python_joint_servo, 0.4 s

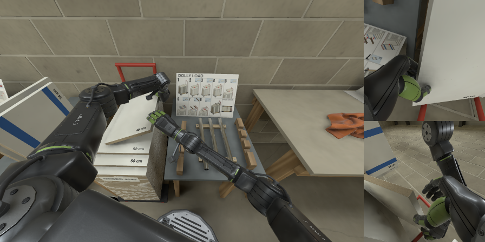R joints 47 -3 -77 73 27 12 -4, 443 306 193, 46 80 -40, -18 52 84, 53, tips 16 12 124, 21 83 125, 4 78 125, -13 76 122, -28 80 110. L joints 83 37 -93 57 57 -65 -74, 674 426 170, 44 81 -40, -16 50 85, 13, tips 14 -33 123, 20 -60 126, 5 -62 126, -12 -64 123, -28 -56 110. Torso joints 362. Base. Head 21 46. Camera 101 32 632, 65 24 -72, 35 -94 0
right.servo_j([0.819, -0.056, -1.343, 1.269, 0.464, 0.212, -0.077])
right.gripper.move(0.053)
right.move_thumb(0.016, 0.012, 0.124)
right.move_index(0.021, 0.083, 0.125)
right.move_middle(0.004, 0.078, 0.125)
right.move_ring(-0.013, 0.076, 0.122)
right.move_little(-0.028, 0.080, 0.110)
left.servo_j([1.456, 0.652, -1.618, 1.000, 1.003, -1.137, -1.300])
left.gripper.move(0.013)
left.move_thumb(0.014, -0.033, 0.123)
left.move_index(0.020, -0.060, 0.126)
left.move_middle(0.005, -0.062, 0.126)
left.move_ring(-0.012, -0.064, 0.123)
left.move_little(-0.028, -0.056, 0.110)
torso.move(0.362)
base.move(0.000, 0.000, 0.000)
head.move(0.361, 0.799)

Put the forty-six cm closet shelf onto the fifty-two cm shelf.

right.servo_j([0.780, 0.230, -1.297, 1.752, 0.447, -0.078, -0.104])
right.gripper.move(0.056)
right.move_thumb(0.015, 0.011, 0.124)
right.move_middle(0.004, 0.082, 0.125)
right.move_ring(-0.013, 0.082, 0.122)
right.move_little(-0.027, 0.084, 0.109)
left.servo_j([1.359, 0.529, -1.693, 0.846, 0.954, -1.033, -1.239])
left.gripper.move(0.000)
left.move_thumb(0.015, -0.060, 0.113)
left.move_index(0.020, -0.040, 0.118)
left.move_middle(0.005, -0.050, 0.121)
left.move_ring(-0.011, -0.052, 0.118)
left.move_little(-0.028, -0.057, 0.110)
